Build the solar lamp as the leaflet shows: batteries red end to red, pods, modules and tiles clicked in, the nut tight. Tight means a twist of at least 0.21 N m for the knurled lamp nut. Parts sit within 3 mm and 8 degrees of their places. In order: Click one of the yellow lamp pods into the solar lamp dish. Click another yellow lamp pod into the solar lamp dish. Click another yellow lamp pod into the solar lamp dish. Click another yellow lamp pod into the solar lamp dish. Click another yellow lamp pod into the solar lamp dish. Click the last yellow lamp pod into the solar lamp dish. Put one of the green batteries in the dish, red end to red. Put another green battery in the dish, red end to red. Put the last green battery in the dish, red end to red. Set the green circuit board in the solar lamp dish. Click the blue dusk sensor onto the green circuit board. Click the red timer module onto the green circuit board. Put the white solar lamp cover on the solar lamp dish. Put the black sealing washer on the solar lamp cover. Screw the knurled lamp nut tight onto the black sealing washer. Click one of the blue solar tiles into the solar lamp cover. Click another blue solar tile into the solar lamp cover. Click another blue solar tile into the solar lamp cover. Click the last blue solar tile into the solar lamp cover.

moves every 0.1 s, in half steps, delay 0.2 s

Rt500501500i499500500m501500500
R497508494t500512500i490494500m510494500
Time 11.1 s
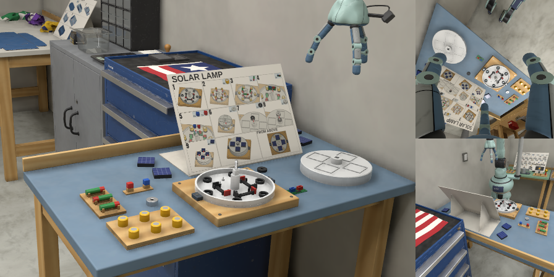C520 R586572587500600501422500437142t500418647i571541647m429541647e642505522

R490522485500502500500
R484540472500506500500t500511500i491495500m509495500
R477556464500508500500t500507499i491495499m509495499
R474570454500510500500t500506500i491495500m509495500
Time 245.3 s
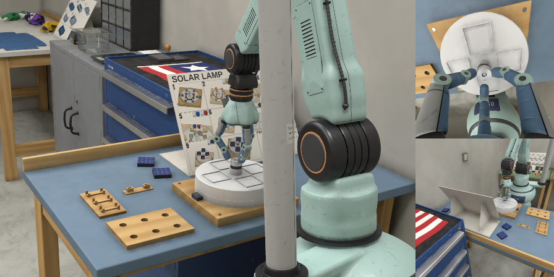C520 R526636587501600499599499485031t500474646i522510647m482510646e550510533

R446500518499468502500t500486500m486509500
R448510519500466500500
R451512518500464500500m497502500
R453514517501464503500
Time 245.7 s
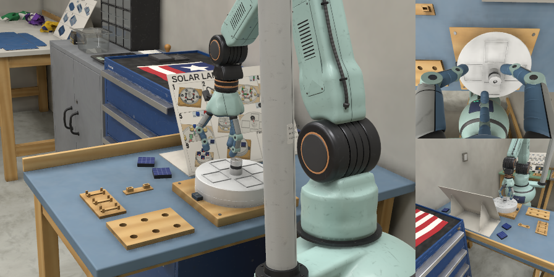C520 R515631591501600499600499508069t500457646i537521646m464521647e547511534

R458514517501466503500
R457516519501466503500
R458516522500466500500
R456516525500464500500
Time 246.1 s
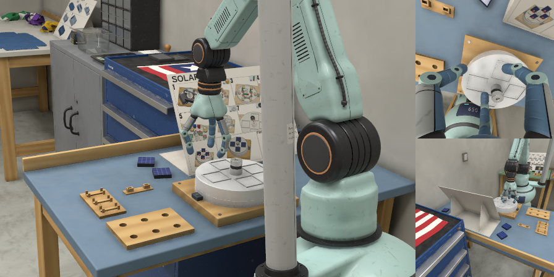C520 R505634595501600499594500534072t500456646i538522646m462522647e542515540

R455518530501464503500
R450522538501466503500
R445524547502468501500
R441528558502480501500
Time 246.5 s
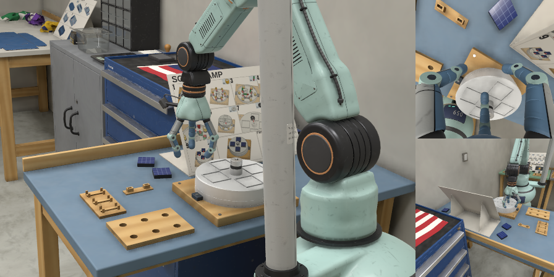C520 R495638601500600499582500558072t500456646i538522646m462522647e535520546

R439532566
R444540565
R454546556
R468546539
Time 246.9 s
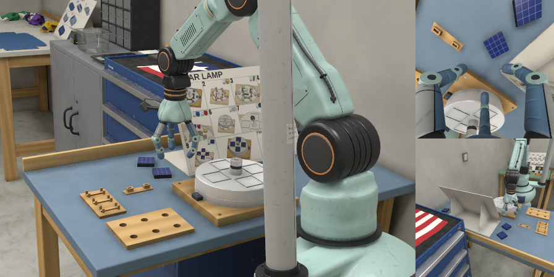C520 R482644614501600499574500567072t500456646i538522646m462522647e527531556

R481544526
R490536513
R494526506
R499514502
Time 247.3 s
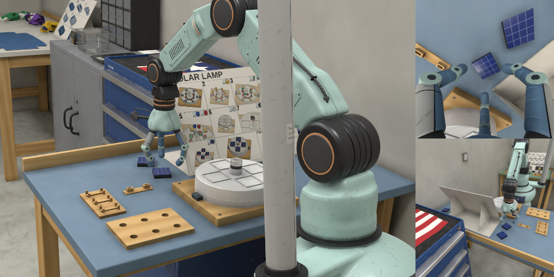C520 R476653621501600499574500567072t500456646i538522646m462522647e520544564

R500504500500500500500
hold
hold
R500510500
R500520500
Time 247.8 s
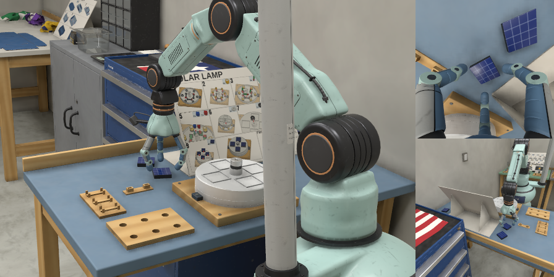C520 R476657622500600500574500567072t500456646i538522646m462522647e519546565

R498522499
R497518501
R500514500
R500512500t500506500i495497500m505497500
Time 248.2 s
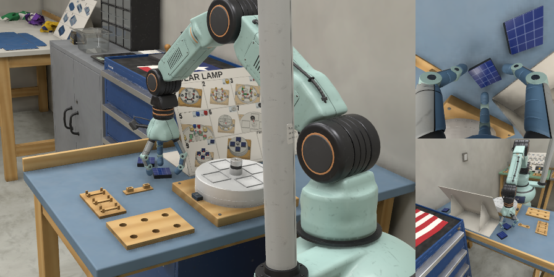C520 R475660622500600500574500567072t500456646i538522646m462522647e518548566

Rt500512500i490494500m510494500
Rt500512500i490494500m510494500
Rt500502500i497498500m503498500
Rt500504499i495497499m507495498
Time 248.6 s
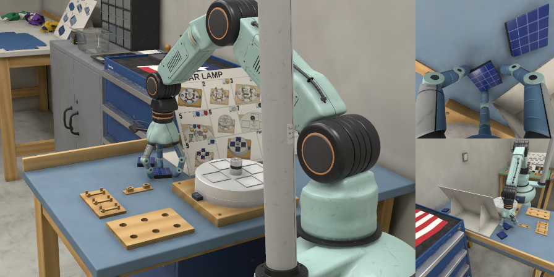C520 R475662622500600500574500567063t500461647i535520646m465520647e518549567

Rt500508497i490495497m512492496
R500498500t500510497i489494496
R503482499500496500500t500512497i488494496m513491496
R504464498500490500500
R511446488500472500500
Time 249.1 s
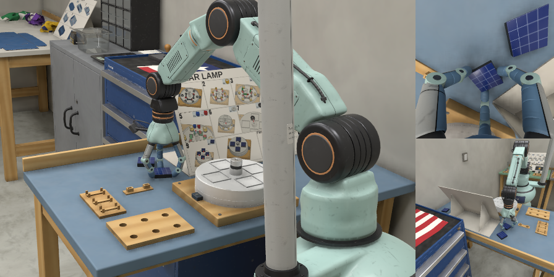C520 R475662622500600500574500567053t500465646i529516646m469518647e518549567

R520432477500452500500
R534434462499436502500
R544442447499424502500
R550456441498420499500
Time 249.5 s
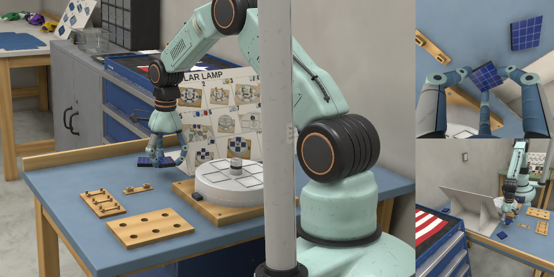C520 R478651619500600500559500581053t500466646i529517646m469518647e521541563

R553470440498420499500
R553478440498418499500
R555484440498418499500t500510497m513490495
R554488439498418499500
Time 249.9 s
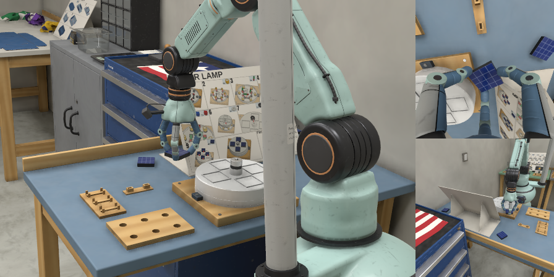C520 R488642607500600500504500600053t500466646i529517646m469518647e530527552

R555490437498418499500
R556492435498424499500
R555496437498430499500
R548500445500444500500
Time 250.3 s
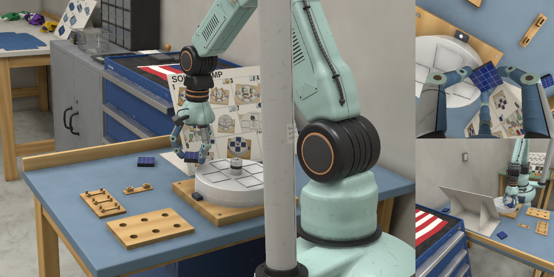C520 R500639594500600500445500584053t500465646i529517646m469518646e538518543

R540504454498458499500
R527510469498472499500
R516514484498484499500i490494497m512489496
R507510492
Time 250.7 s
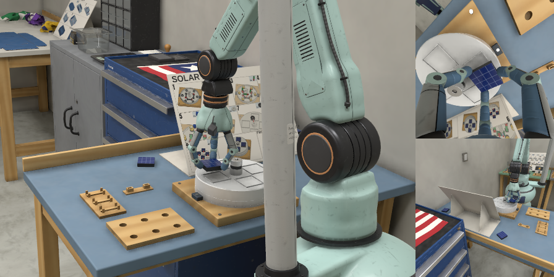C520 R511639581500600500415500553053t500465646i529517646m469518646e544512534

R502504497498498499500
hold
R500500500500500500500
Rt500513496i489493496m515489494
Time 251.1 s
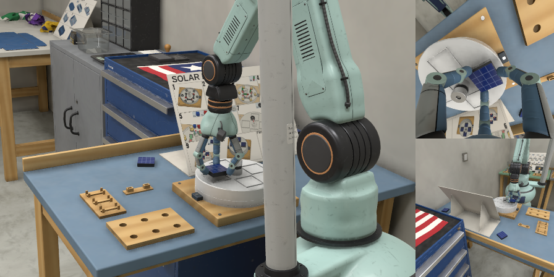C520 R513641579500600499411501546053t500465646i528516646m469517646e544512534

R501504503t500514496i487492496m517488494
R500508507503502499500
R500508507504502498500m517487494
R500508507
R500510504
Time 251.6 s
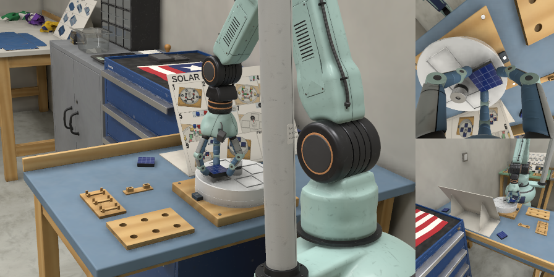C520 R513642580501600500412501547052t500465646i528516646m469517646e544512535

R501510503
R500510500
R501508498t500511497i490493497m513490496
Rt500504499i496498499m504497499
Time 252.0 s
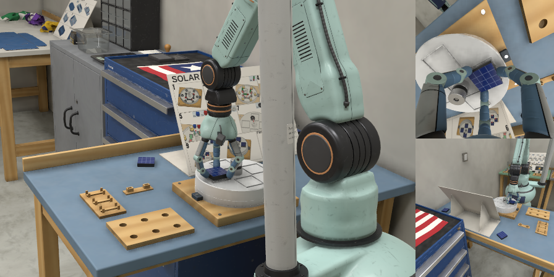C520 R513644581501600501412501547052t500465646i528516646m469517646e543513537

Rt500499500i501501500m499500500
R500500500t500498500i502501500m498501500
R500498500
R503488499499500502500
R504478498498500503500i495498500
